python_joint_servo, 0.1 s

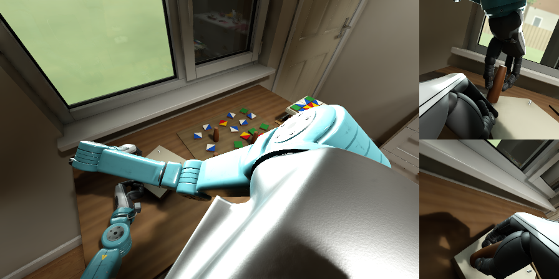R joints 41 2 -26 76 -22 -106 85, 551 -217 848, 1 1 -100, 33 -94 -1, 20, tips 17 30 124, 22 64 125, 4 66 125. L joints 39 -5 -72 54 -65 -14 166, 497 -198 811, 12 -88 -46, -99 -6 -16, 0, tips 21 -44 80, 17 -49 125, 6 -43 74. Torso joints 327. Base. Head -57 47. Camera 103 -66 1383, 37 -58 -73, -84 -54 0
right.servo_j([0.708, 0.027, -0.446, 1.326, -0.389, -1.857, 1.490])
right.gripper.move(0.020)
right.move_thumb(0.017, 0.030, 0.124)
right.move_index(0.022, 0.064, 0.125)
right.move_middle(0.004, 0.066, 0.125)
left.servo_j([0.675, -0.087, -1.253, 0.939, -1.143, -0.250, 2.891])
left.gripper.move(0.000)
left.move_thumb(0.021, -0.044, 0.080)
left.move_index(0.017, -0.049, 0.125)
left.move_middle(0.006, -0.043, 0.074)
torso.move(0.327)
base.move(0.000, 0.000, 0.000)
head.move(-1.003, 0.813)

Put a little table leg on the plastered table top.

right.servo_j([0.737, -0.008, -0.421, 1.251, -0.425, -1.894, 1.572])
right.gripper.move(0.022)
right.move_thumb(0.016, 0.029, 0.124)
right.move_index(0.022, 0.066, 0.125)
right.move_middle(0.004, 0.068, 0.125)
left.servo_j([0.674, -0.097, -1.252, 0.908, -1.154, -0.247, 2.896])
left.move_thumb(0.022, -0.045, 0.081)
left.move_index(0.014, -0.057, 0.127)
